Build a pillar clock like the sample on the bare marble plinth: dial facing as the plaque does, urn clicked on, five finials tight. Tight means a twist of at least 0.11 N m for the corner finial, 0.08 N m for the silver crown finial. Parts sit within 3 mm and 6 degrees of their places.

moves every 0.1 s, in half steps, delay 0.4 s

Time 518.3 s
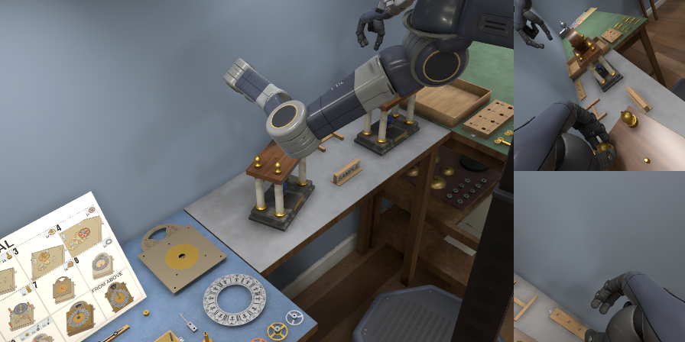C539 R575686629500600501432499574027t515525625i524568625m506568625r490540566l479539559e669620628 L503710557500600500422500437011t524466624i524440625m505442624r490457556l478458551e508652472

Lt496502500l500501505
Lt497501500
Lr500500502l500500502
L501496499r500500502
L503486497m501500500r500500502l500500502
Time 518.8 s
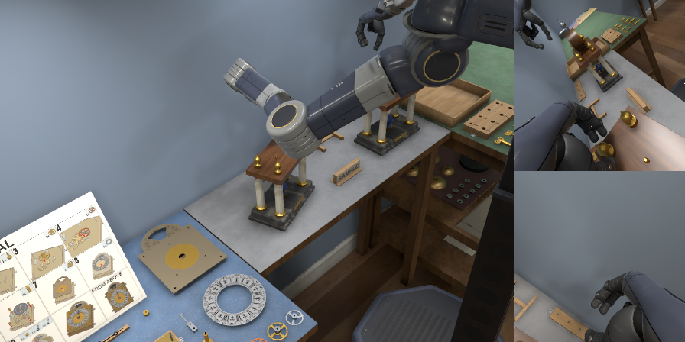C539 R575686629500600501432500574027t515525625i524568625m506568625r490540566l479539559e669621628 L503709557500600500422500437031t518476624i524430625m505429625r490460560l479461555e508652472

L501476499r500500502
L496476502499494501500
L490482507496486502500
L484494512496476502500
L478506515494470503500e496492507
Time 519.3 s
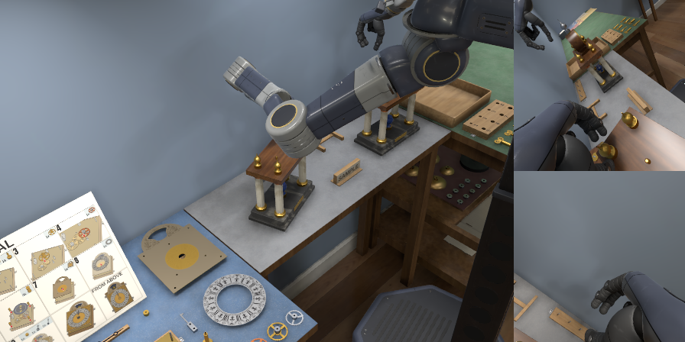C539 R575686629500600501432500574027t515525625i524568625m506568625r490540566l479539559e669621628 L503708557500600500422500437032t515477624i524429625m506430625r490460565l478461559e508651472

L474512514493466502500
L469512513493466502500
L468514506496464502500
L466516501496464502500
L470520497496464502500
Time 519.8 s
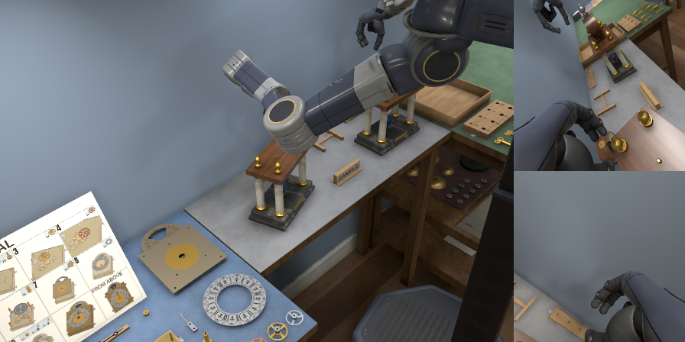C539 R575686629500600501432499574027t515525625i524568625m506568625r490540566l479539559e669620628 L499706560499600495436496423032t515477624i524429625m507430625r490460566l478461560e507649473

L473526497496464502500e501502496
L474530493496464502500
L476532491497464500500
L480536492497464500500
L483536492497464500500
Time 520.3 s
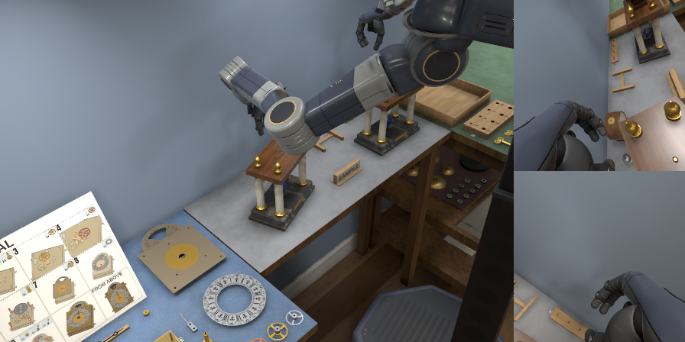C539 R575686629500600501432500574027t515525625i524568625m506568625r490540566l479539559e669620628 L490711562501599490466491406032t515477624i524429625m507430625r490460566l478461560e507650473

L486536492496464499500
L487536493496464499500
L491538498496464499500e502506507
L496536499496464496500e502504510
L499534504494464495500
